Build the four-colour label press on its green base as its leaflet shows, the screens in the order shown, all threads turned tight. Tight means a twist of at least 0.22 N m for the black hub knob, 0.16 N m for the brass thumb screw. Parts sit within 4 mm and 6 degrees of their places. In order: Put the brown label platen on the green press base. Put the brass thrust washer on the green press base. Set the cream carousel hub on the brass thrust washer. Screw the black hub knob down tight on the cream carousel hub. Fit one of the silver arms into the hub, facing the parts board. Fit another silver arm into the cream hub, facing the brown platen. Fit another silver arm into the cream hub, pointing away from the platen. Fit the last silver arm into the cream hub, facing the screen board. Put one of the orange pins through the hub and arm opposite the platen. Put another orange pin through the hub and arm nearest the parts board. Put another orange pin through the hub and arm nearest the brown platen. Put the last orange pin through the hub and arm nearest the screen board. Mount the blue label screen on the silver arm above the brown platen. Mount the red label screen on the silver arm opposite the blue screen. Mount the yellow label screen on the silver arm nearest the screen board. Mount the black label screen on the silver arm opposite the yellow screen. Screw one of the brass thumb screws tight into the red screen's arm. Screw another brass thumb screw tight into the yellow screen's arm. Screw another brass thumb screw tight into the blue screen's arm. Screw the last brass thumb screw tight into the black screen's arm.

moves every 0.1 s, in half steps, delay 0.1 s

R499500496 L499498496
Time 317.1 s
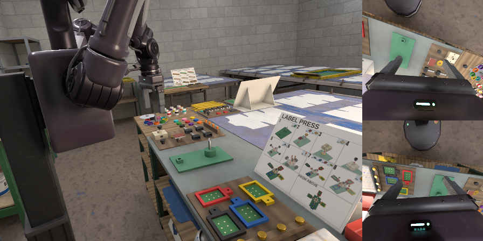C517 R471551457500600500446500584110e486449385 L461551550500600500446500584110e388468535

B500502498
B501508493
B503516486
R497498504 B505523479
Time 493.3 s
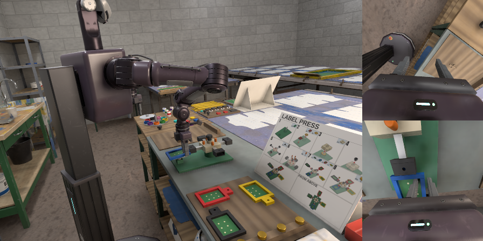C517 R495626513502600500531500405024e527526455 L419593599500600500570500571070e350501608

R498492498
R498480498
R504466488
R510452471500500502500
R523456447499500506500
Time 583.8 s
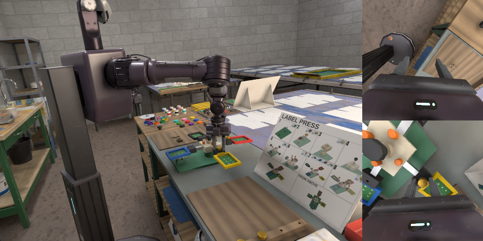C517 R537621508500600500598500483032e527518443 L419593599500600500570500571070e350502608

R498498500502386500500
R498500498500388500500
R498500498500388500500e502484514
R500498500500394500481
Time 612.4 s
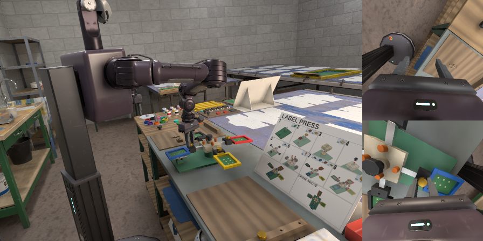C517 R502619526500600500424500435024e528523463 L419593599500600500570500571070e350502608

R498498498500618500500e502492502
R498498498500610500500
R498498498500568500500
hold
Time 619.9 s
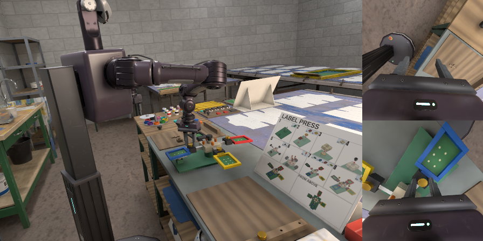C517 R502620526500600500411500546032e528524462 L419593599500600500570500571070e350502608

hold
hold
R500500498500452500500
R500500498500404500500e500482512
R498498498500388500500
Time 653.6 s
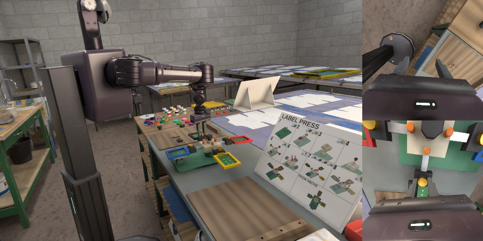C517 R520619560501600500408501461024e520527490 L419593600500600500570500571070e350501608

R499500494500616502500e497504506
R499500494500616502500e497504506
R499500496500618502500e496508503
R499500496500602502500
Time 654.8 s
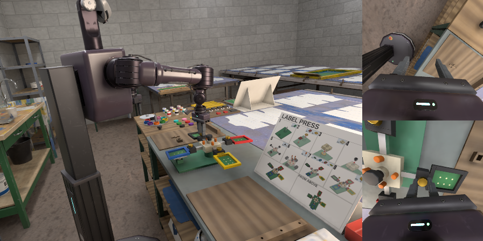C517 R520619560500600500444500583024e519529489 L419593599500600500570500571070e350501608

hold
R498498498500498500500
R498498498500466500500
R498498498500418500500e498478512
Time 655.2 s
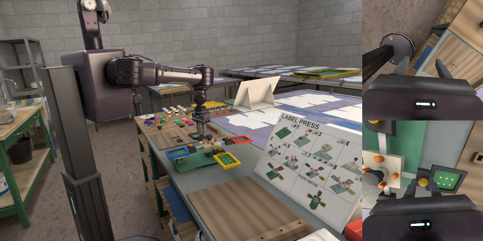C517 R520620560500600500443500582033e519529489 L419593599500600500570500571070e350501608

R498498498500392500500
R500498498502388500500
R500500498502388500500
R501500496500386500500e494472511
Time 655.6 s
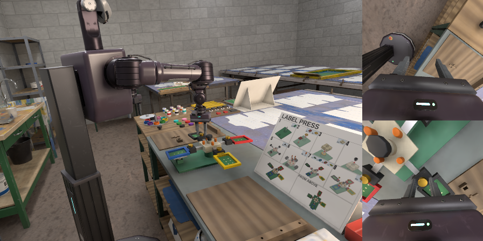C517 R520620560500600500403500523033e519524491 L419593599500600500570500571070e350502608

R498498498500386500500
R498498498500388500500
R499500496500386500500e492474515
R501500496502386500500
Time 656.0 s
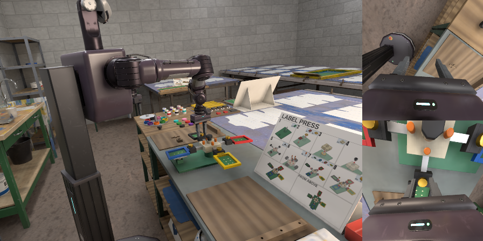C517 R520620560500600500420499441033e519518493 L419593599500600500570500571070e350501608

R500498498502388500500
R500498498500388500500e489472519
R501498496500386500500
R499500496502386500500e495488507
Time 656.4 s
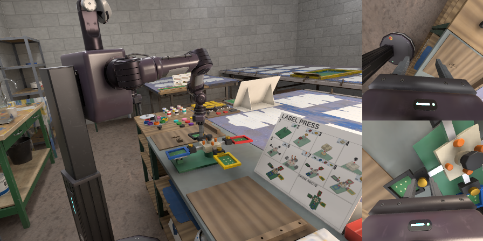C517 R520620560500600499505499400033e517510496 L419593599500600500570500571070e350502608

R499500496502388500500e497504504
R501500496500388500500e497506506
R502500498500388500500e499506504
R500500498500386500500e499504504
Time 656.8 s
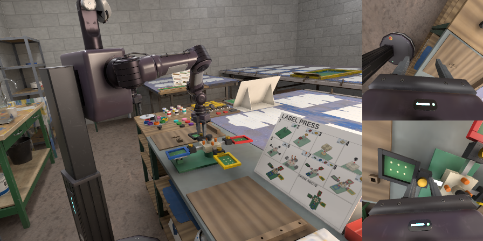C517 R520620560500600500572500431033e517510496 L419593599500600500570500571070e350501608

R498498498502386500500e500504500
R499500496502386500500e497500504
R501500496500386500500e497502506
R500498498500388500500e497506506
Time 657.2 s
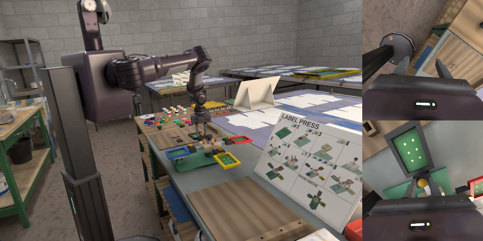C517 R520620560500600500597500522033e517510496 L419593599500600500570500571070e350501608

R499500496500388500500e497508504
R500498498500388500481e497498506
R499500496500420500500
R498498498500468500500
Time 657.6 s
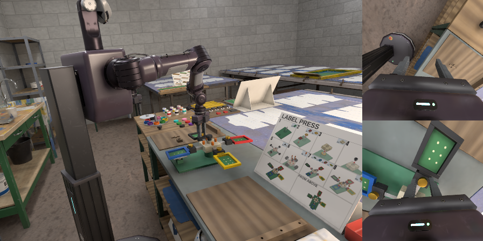C517 R520620560500600500556500583033e517510496 L419593599500600500570500571070e350502608

hold
hold
R501498496
hold
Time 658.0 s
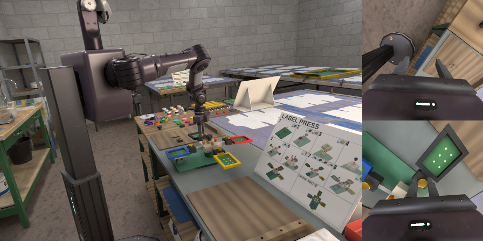C517 R520620560500600499543500590024e516509497 L419593599500600500570500571070e350501608

R501498496502536500500
R501498496500584500500
R501498496500610500500
R499498496500616500500
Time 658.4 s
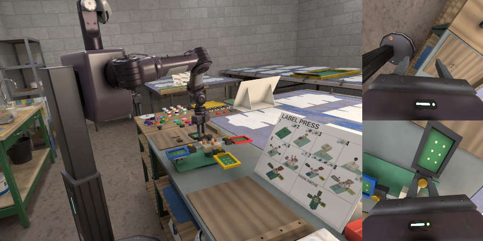C517 R520620560500600500576500565024e517512496 L419593599500600500570500571070e350501608

R499498496500616500500
R499500496500616500500
R499500496500616500500
R501500496500616500500
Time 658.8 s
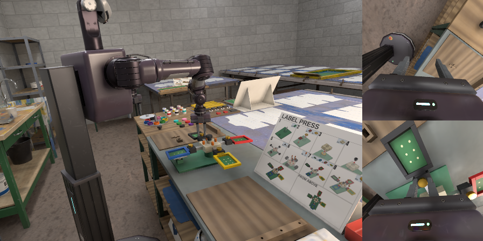C517 R520620560500600500598500481024e519519493 L419593599500600500570500571070e350501608

R501500496500616500500
R499500496500616500500
R499500496502618500500
R501500496502618500500e498520498
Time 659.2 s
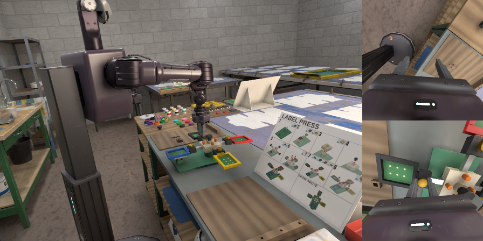C517 R520620560500600500536500407024e519527490 L419593599500600500570500571070e350501608

R501500496500616500500e496506503
R499500496500616500500e497502506
R499500496500616500500e497502504
R501498496500616500500e497500504
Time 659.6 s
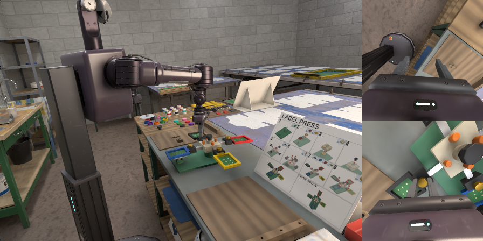C517 R520620560500600500460500408024e519528490 L419594599500600500570500571070e350501608

R501498496500616500500e497500504
R501498496500618500500e497498506
R501498496500618500500e496504503
R499498496500616500500e497498508
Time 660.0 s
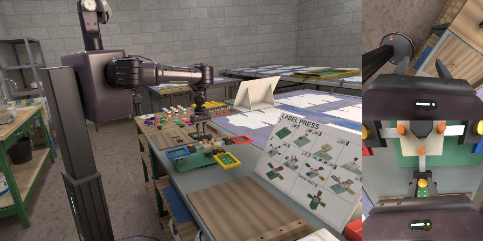C517 R520620560500600500403500474024e519528490 L419593599500600500570500571070e350502608

R499498496500616500500e497498506
R499498496500616500510e497500506
R501498496500582500509
R501498496500534500500
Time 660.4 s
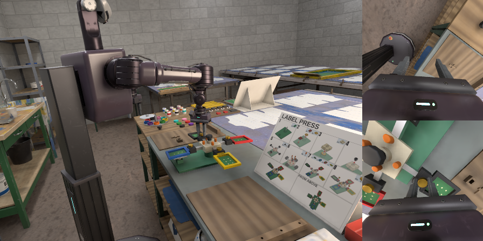C517 R520620560500600500417500556024e519528490 L419593599500600500570500571070e350501608

hold
hold
hold
hold
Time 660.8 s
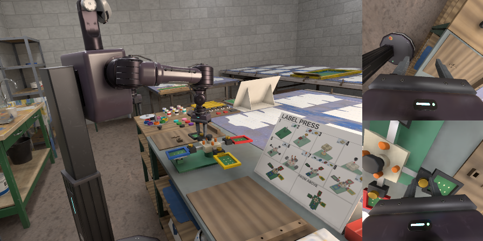C517 R520620560500600500422500562033e519528490 L419593599500600500570500571070e350502608

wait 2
R498498498500450500500
R498498498500402500500
R499498496500388500500
R501500496500388500500e497474508
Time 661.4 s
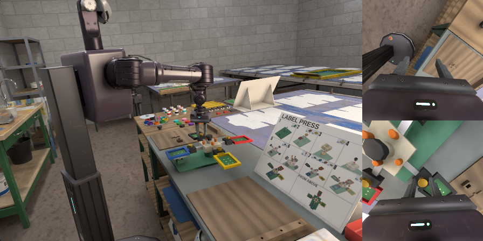C517 R520620560500600500402500519033e519525491 L419593599500600500570500571070e350502608

R501498496500386500500
R500498498500386500500
R498500498500388500500e494474515
R499498496500386500500
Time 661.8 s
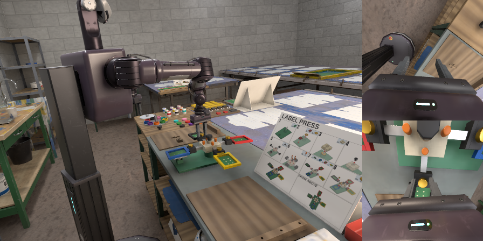C517 R520620560500600500416500446033e519521492 L419593599500600500570500571070e350501608

R501498496500386500500
R500498498500388502500
R499498496500386502500e492470517
R499498496502386500500
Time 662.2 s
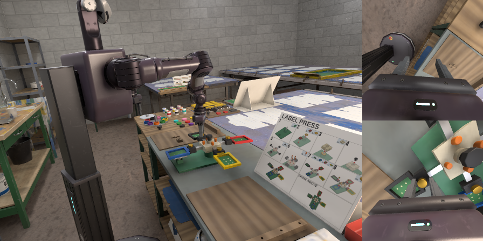C517 R520620560500600499487499401033e518515495 L419593599500600500570500571070e350502608

R500498498502386500500e492484511
R500498498500388500500e497504506
R501498496500388500500e500506502
R499500496500386500500e499502504
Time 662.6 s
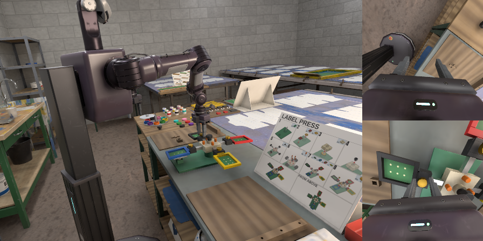C517 R520620560500600500575500434033e517511496 L419593599500600500570500571070e350502608

R499500496500386500500e497502506
R500498498500388500500e497500506
R501500496500388500500e500504502
R498498498502386500500e500506500
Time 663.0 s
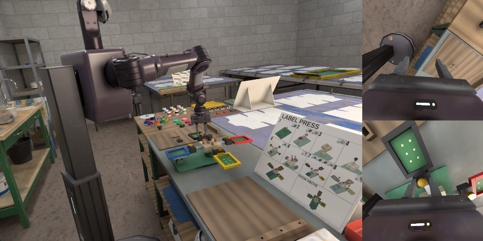C517 R520620560500600499600500504033e517510496 L419593599500600500570500571070e350501608

R498498498500386500500e500504502
R501498496500386500500
R501500496500386500500e490484513
R500498498500394500480
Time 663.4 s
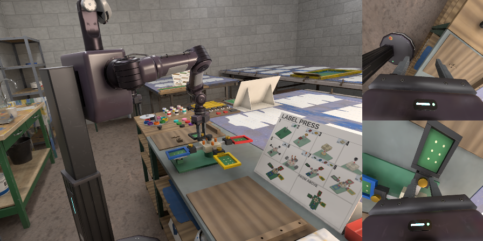C517 R520621560500600500561500579033e517509497 L419593599500600500570500571070e350502608

R498498498500436502500
R500496498500480500500
hold
R501500496500500500500
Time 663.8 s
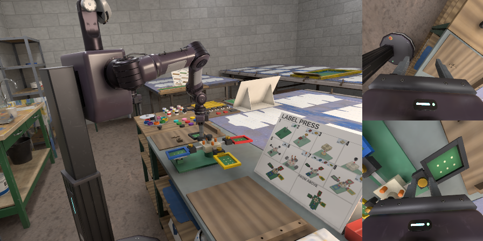C517 R520620560500600500515500599025e515506498 L419593599500600500570500571070e350502608

hold
R499500496500508500500
R499500496500550500500
R499500496500594500500
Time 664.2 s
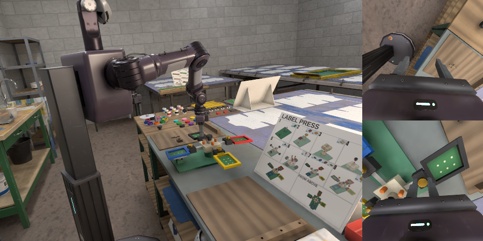C517 R520620560500600500522500598024e516507498 L419593599500600500570500571070e350502608

R501500496500614500500
R501500496500616500500
R499500496502616500500
R499500496502616500500
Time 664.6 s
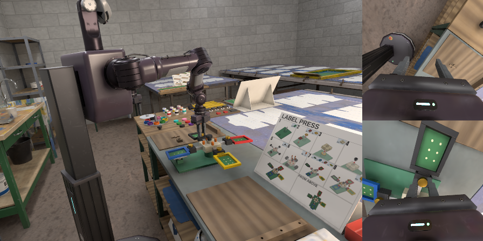C517 R520620560501600500588500547024e518515494 L419593599500600500570500571070e350502608

R501500496500618502500
R501500496500616502500
R499500496500616500500
R499500496500616500500
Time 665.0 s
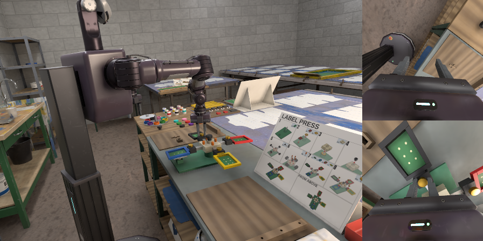C517 R520620560500600500596500471024e519520492 L419593599500600500570500571070e350502608

R499500496502616502500
R499500496502618500500
R501500496500618500500e496520501
R501502496500616500500e496508503
